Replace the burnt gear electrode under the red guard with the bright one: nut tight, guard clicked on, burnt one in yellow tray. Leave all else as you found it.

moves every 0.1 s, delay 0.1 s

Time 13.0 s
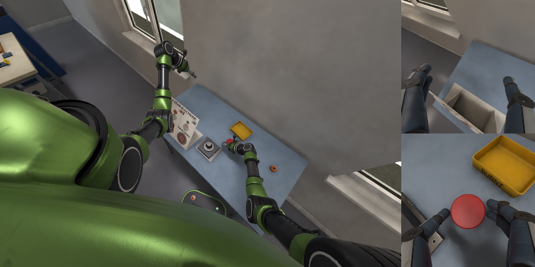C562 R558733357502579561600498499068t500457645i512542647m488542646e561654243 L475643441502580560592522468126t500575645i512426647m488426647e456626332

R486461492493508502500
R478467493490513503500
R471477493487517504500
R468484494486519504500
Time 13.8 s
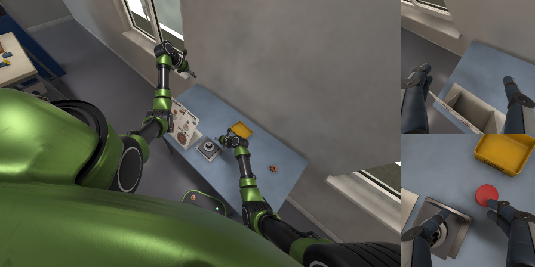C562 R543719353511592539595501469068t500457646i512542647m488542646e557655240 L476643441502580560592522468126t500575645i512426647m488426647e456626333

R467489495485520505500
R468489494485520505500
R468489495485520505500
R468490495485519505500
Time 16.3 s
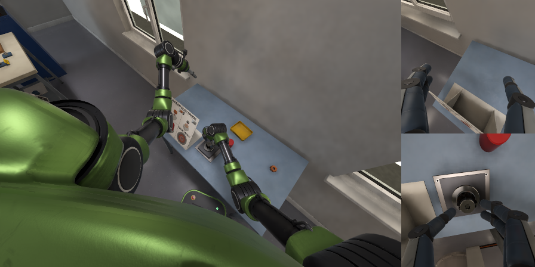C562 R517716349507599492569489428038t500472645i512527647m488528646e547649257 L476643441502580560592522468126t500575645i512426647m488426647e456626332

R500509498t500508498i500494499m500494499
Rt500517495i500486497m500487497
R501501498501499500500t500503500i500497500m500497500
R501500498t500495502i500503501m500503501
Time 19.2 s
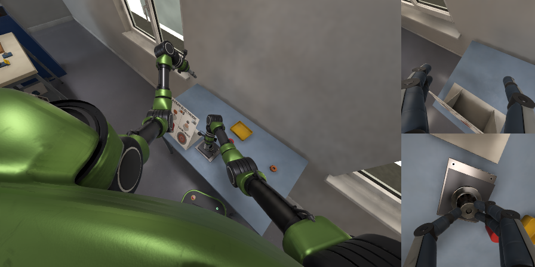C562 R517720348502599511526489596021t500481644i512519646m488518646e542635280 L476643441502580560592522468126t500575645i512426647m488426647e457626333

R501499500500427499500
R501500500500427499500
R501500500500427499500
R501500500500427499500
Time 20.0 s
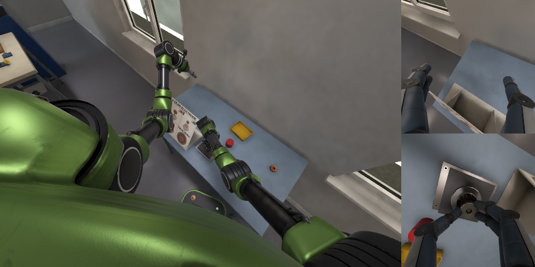C562 R517720349489599501401488513021t500481644i512519646m488518646e537640271 L476643441502580560592522468126t500575645i512426647m488426647e456626333

R499500499501427499500
R499500499501427500500
R499500498501426500500
R499500498501432500500
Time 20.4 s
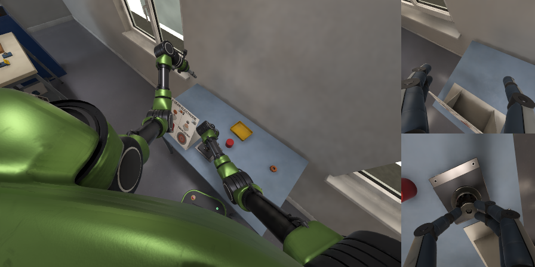C562 R517719349491599493417488446021t500481644i512519646m488518646e539645264 L476643441502580560592522468126t500575645i512426647m488426647e456626332

R500500498502442500500
R500500498502458500500
R501500498502475500500
hold
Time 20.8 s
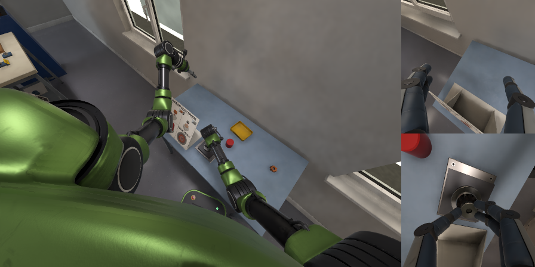C562 R517719349497599489469489406021t500481644i512519646m488518646e543648257 L476643441502580560592522468126t500575645i512426647m488426647e456626332

hold
hold
hold
R501499498t500521491i500481493m500483494
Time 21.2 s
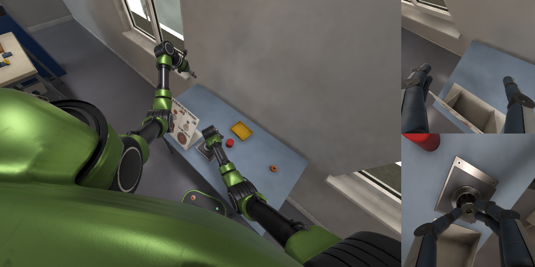C562 R517719349498599490478490403021t500481644i512519646m488518646e544649257 L476643441502580560592522468126t500575645i512426647m488426647e457626332

R501499497500502500500t500508497i500493498m500494498
R501499497500512500500t500499500i500501500m500501500
R502499498500526500500t500498500i500502500m500502500
R502499498500544500500t500498500i500504500m500503500
R501499498500558500500t500498500m500503500
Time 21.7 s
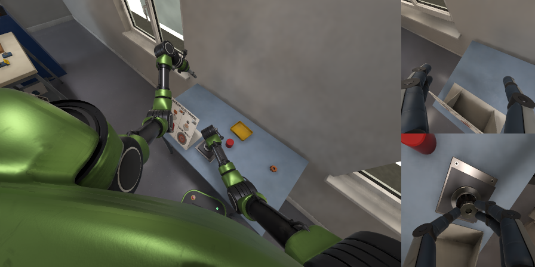C562 R517719349496599490463489408026t500477645i512520646m488521646e543648258 L476643441502580560592522468126t500575645i512426647m488426647e457626332

R501498498500567500500
R501498498500570500500
R501498499500572499500
R501498499500572499500
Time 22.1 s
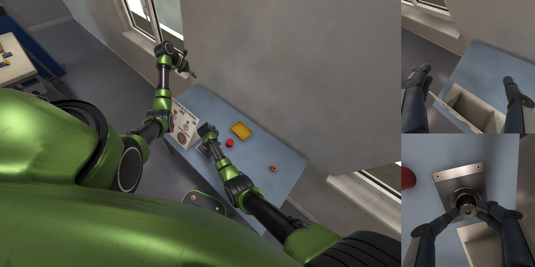C562 R517719348489599495411488456030t500475645i512523646m488523646e539644265 L476643441502580560592522468126t500575645i512426647m488426647e457626332

R501498499500572499500
R501498498500572499500
R501498498499572499500
R501498497499572499500
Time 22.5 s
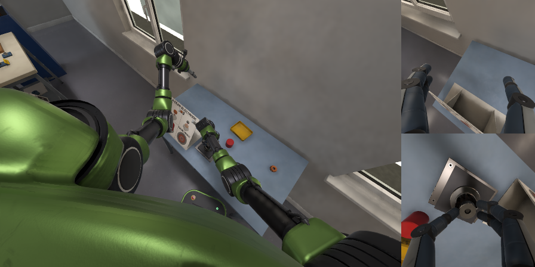C562 R517719348489599504407488534031t500475645i512523646m488523646e537637275 L476643441502580560592522468126t500575645i512426647m488426647e457626332

R501498497499572500500
R501498497499572500500
R501499498499572500500
R501498498499572500500i500502500m500501500
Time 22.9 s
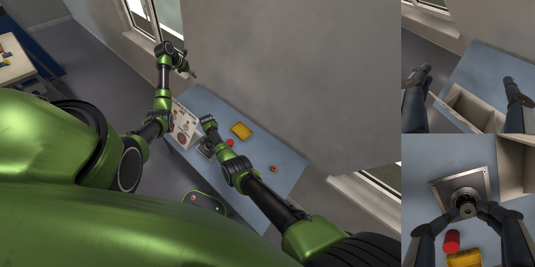C562 R517719348494599510451489586031t500475645i512523646m488523646e537634279 L476643441502580560592522468126t500575645i512426647m488426647e457626332

R501499498499572500500
R500499498499572501500
R500498498500573501500
R500498498500573501500
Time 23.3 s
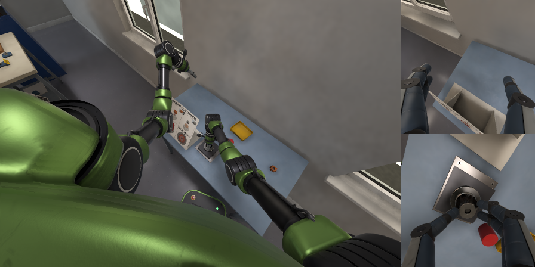C562 R517719348504599510537489592032t500475645i512525647m488524646e543636278 L476643441502580560592522468126t500575645i512426647m488426647e457626332

R500498498500573501500
R500499498500572501500
R500499499500572501500
R500499499500572501500
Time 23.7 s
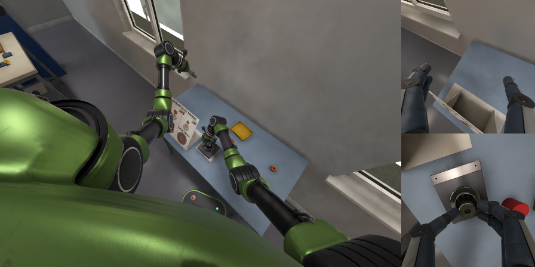C562 R517719349510599505588489545032t500475645i512525647m488524646e546642271 L476643441502580560592522468126t500575645i512426647m488426647e456626332

R500499499500572501500
R500499499501570501500
R500499499501562501500
R500499499501550501500
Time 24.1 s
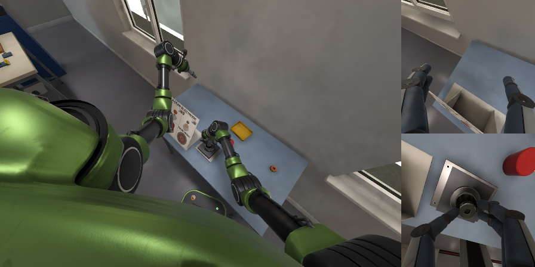C562 R517719349511599496594489468032t500475645i512525647m488524646e547647262 L476643441502580560592522468126t500575645i512426647m488426647e456626332

R500499499501532501500
R500499499501517500500
Rt500499500
Rm500501500
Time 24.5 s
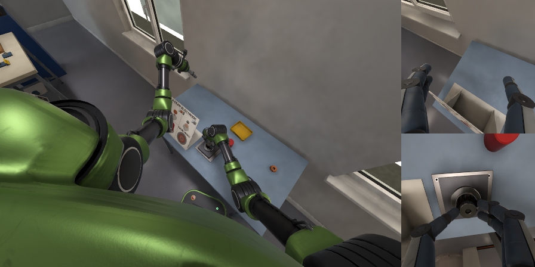C562 R517719349507599492571490430032t500475645i512525647m488524646e547649258 L476643441502580560592522468126t500575645i512426647m488426647e456626333

Rt500499501
Rt500499501
Rt500504501i500495500m500496501
hold
Rt500505500i500495500
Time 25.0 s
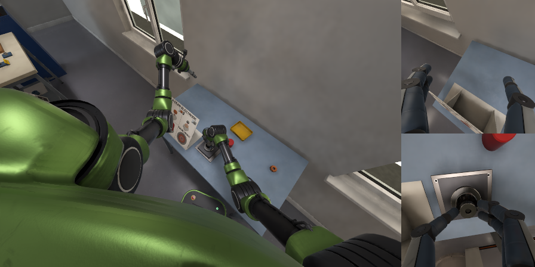C562 R517719349507599493570490429033t500474646i512524647m488524646e547649257 L476643441502580560592522468126t500575645i512426647m488426647e456626332

R500500498t500501500i500495500m500494500
R500501498i500495500m500494499
Rt500502499i500499500m500499499
R500501498t500510497i500495498m500494498
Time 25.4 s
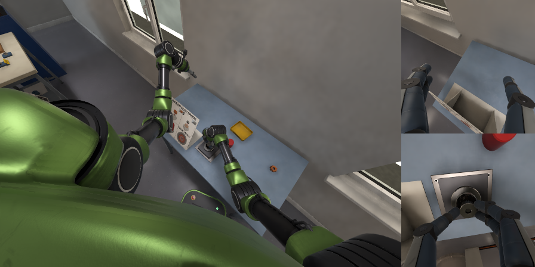C562 R517719349507599493570489429026t500476646i512519647m488519647e547649257 L476643441502580560592522468126t500575645i512426647m488426647e456626332

R500502499t500518493i500489496m500489496
R500501499500493500500t500523490i500484494m500483494
R501501498500481500500t500522491
R501500497500465500500t500520492i500484494
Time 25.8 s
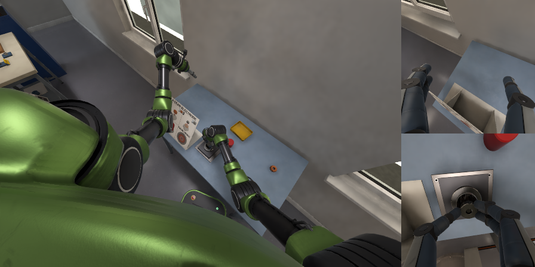C562 R517719349508599493572489431022t500480644i512519646m488519646e547649257 L476643441502580560592522468126t500575645i512426647m488426647e457626332

R501500497500449500500
R501500497500437501500
R501500497500430501500
R501500497500428501500
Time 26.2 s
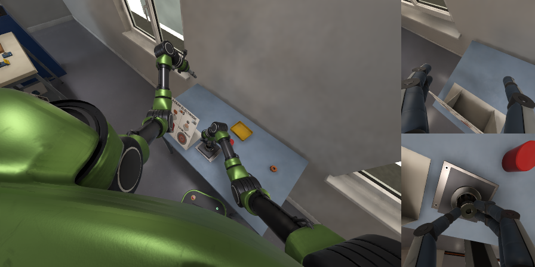C562 R517719348511599498597489480022t500480644i512518646m488518646e548647262 L476643441502580560592522468126t500575645i512426647m488426647e457626332

R502500497500427501500
R502500498499427501500
R502500498499427500500
R502500498499427500500
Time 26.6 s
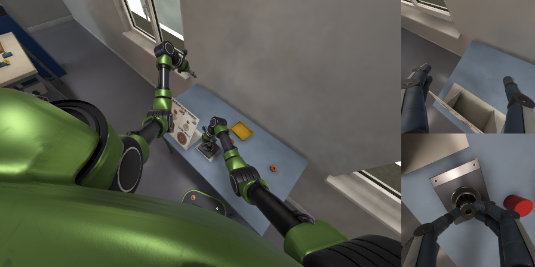C562 R517719349508599508576489564022t500480644i512518646m488518646e545640274 L476643441502580560592522468126t500575645i512426647m488426647e457626333

R502500498499427500500
R502500499499427500500
R502500499499428500500
R502500499499428499500
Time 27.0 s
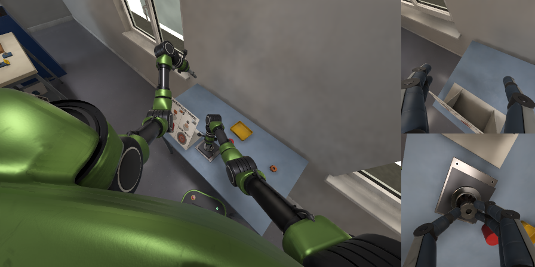C562 R517719348500599511506489599022t500480644i512518646m488518646e540634281 L476643441502580560592522468126t500575645i512426647m488426647e457626333

R502500499500427499500
R502500500500427499500
R502500500500427499500
R501500500500427499500
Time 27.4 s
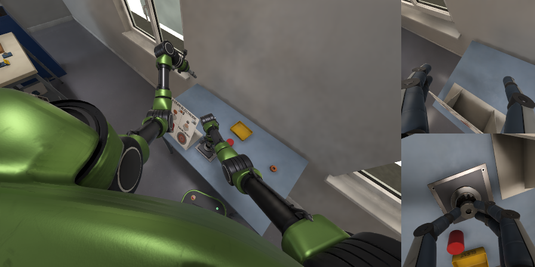C562 R517719348492599508433488573022t500480644i512518646m488518646e537634279 L476643441502580560592522468126t500575645i512426647m488426647e456626333

R501500500501427499500
R501500500501427499500
R500500500501427499500
R500500500501426499500
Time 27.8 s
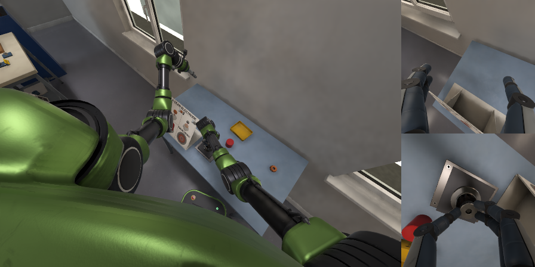C562 R517719349488599501402488513022t500480644i512518646m488518646e537638273 L476643441502580560592522468126t500575645i512426647m488426647e456626333

R500500500501426499500
R500500499502426499500
R499500499502427500500
R499500499502433500500
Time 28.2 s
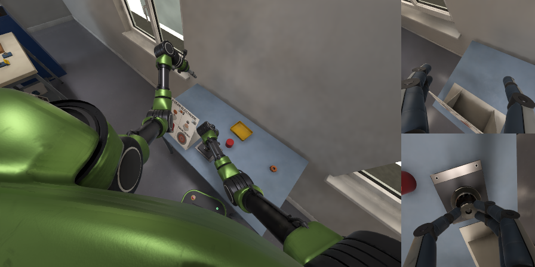C562 R517719349492599491430488430022t500480644i512518646m488518646e541646261 L476643441502580560592522468126t500575645i512426647m488426647e456626332

R500500499502442500500
R500500499502458500500
R500500499501475500500
hold
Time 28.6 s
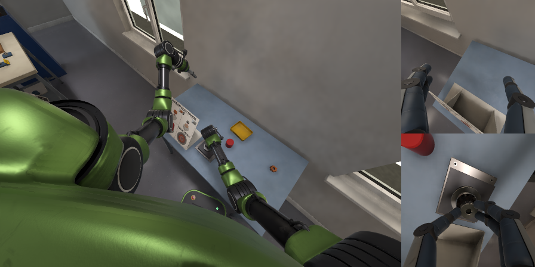C562 R517719349498599490475489404022t500480644i512518646m488518646e544649257 L476643441502580560592522468126t500575645i512426647m488426647e456626332

hold
R501500498
hold
hold
R501499498t500515495i500488496m500488496
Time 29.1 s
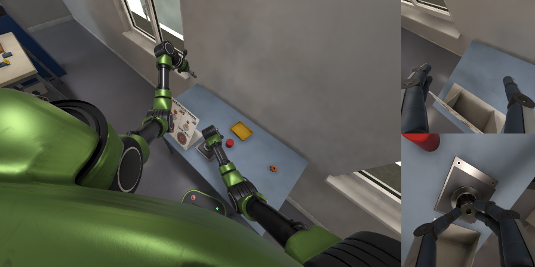C562 R517719349498599489479489403022t500480644i512518646m488518646e544649257 L476643441502580560592522468126t500575645i512426647m488426647e457626332

R501499498500502500500t500505499i500496499m500496499
R501499498500512500500t500499500i500501500m500501500
R501499498500526500500t500498500i500502500m500502500
R501499498500544500500t500497500i500503500m500503500
R501499498500558500500i500504500m500503500
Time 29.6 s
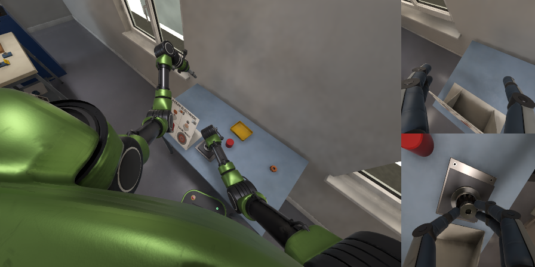C562 R517719348495599490457489410027t500476645i512520646m488521646e543648258 L476643441502580560592522468126t500575645i512426647m488426647e456626332

R501498499501567500500i500503500
R501498499501570499500t500499499
R501498499500572499500
R501498499500572499500t500500499i500502500m500502500
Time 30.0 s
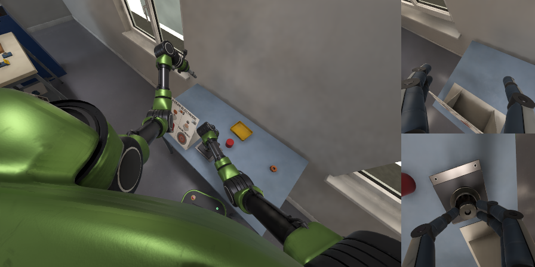C562 R517719348489599496407488465031t500475644i512523646m488523647e539644265 L476643441502580560592522468126t500575645i512426647m488426647e457626332

R502498498500572499500t500500501
R501498498500572499500m500502500
R501498498499572499500t500499501i500501500
R501498498499572500500
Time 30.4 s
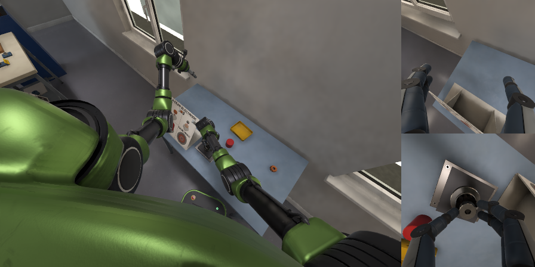C562 R517719348489599504406489533033t500474645i512525646m488525647e537639272 L476643441502580560592522468126t500575645i512426647m488426647e457626332

R501498498499572500500i500501500
R501498497499572500500
R501498497499572500500
R500498498499572500500
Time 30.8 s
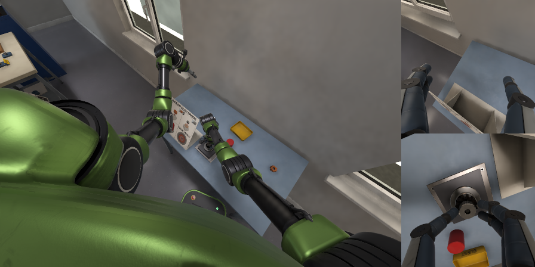C562 R517719348497599511469489594034t500474645i512525646m488525647e538633280 L476643441502580560592522468126t500575645i512426647m488426647e457626332

R501498498499572500500
R500498498499572501500
R500498498500573501500
R500498498500573501500
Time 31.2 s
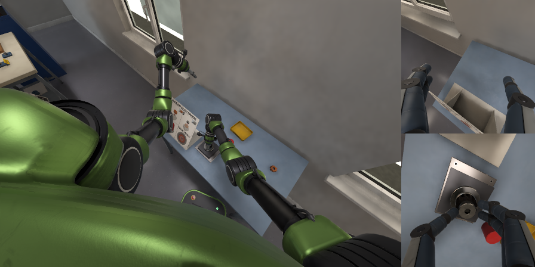C562 R517719348504599510537489592034t500474645i512525646m488525647e541635279 L476643441502580560592522468126t500575645i512426647m488426647e457626332

R500499498500573501500
R500499498500572501500
R500499498500572501500
R500499499500572501500
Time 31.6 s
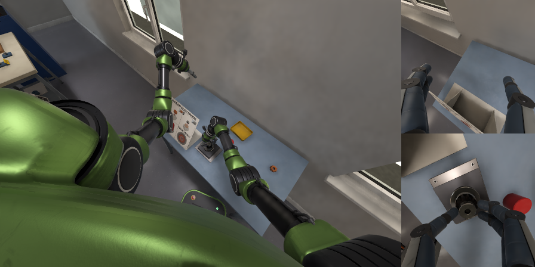C562 R517719349511599503596489527034t500474645i512525646m488525647e546643269 L476643441502580560592522468126t500575645i512426647m488426647e456626332

R501499499500572501500
R500498499501570501500
R500498499501562501500
R499498499501550501500
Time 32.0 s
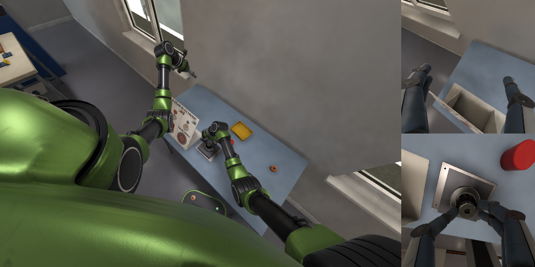C562 R517718349509599494587489452034t500474645i512525646m488525647e547648260 L476643441502580560592522468126t500575645i512426647m488426647e456626332

R500499499501532500500
R500499499501517500500
hold
hold
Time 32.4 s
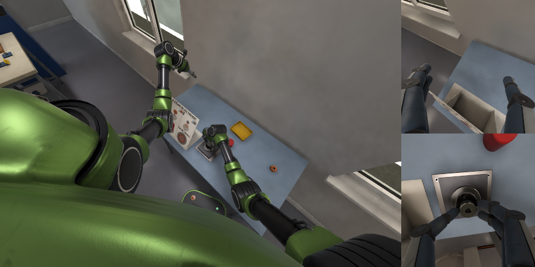C562 R517718349507599492570490429034t500474645i512525646m488525647e547649257 L476643441502580560592522468126t500575645i512426647m488426647e456626332

hold
hold
R501500499t500505500i500496500m500495500
R501501499
R501502499i500496500m500495500
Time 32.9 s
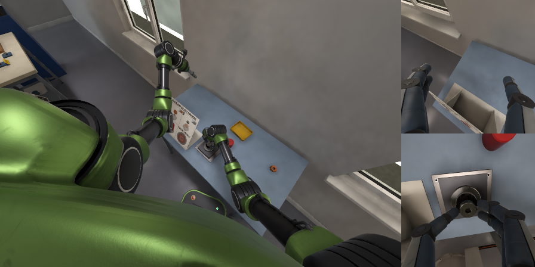C562 R517718349507599492570490429031t500476645i512524646m488523647e547649257 L476643441502580560592522468126t500575645i512426647m488426647e456626332

Rt500499500i500496500m500495500
R501501498t500499500i500496500m500495500
R501501498i500496500m500499500
R500501498i500496500
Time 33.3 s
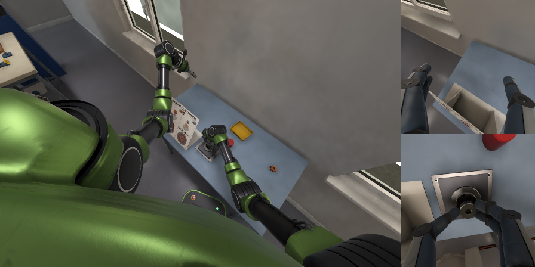C562 R517719349507599492570490429026t500476646i512519646m488519647e547649257 L476643441502580560592522468126t500575645i512426647m488426647e456626332

R500501499500498500500i500501500m500498499
R500501499500488500500t500508498i500495499m500492498
R500500498500474500500t500515495i500490497m500487496
R500500498500456500500t500513496m500489497
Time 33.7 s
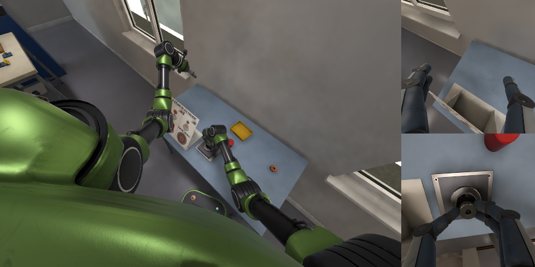C562 R517720349508599493577489437023t500478645i512518646m488518647e547649258 L476643441502580560592522468126t500575645i512426647m488426647e456626333

R500499497500442500500t500514495i500490496m500488496
R500499498500433500500
R500499497500429501500t500515495i500489496m500488496
R501499497500428501500t500517494i500488496m500486495
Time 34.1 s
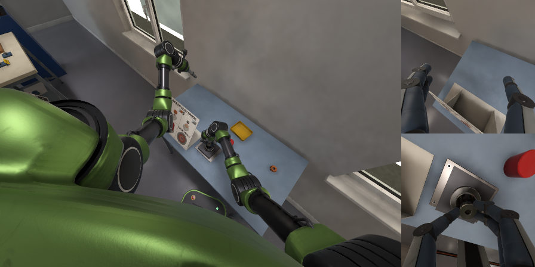C562 R517720348512599500599488500022t500478645i512517646m488517646e547645265 L476643441502580560592522468126t500575645i512426647m488426647e457626332

R501499497500428501500t500519493i500486495m500485494
R501499497499428501500t500519492m500484494
R501499498499428500500
R502499498499428500500
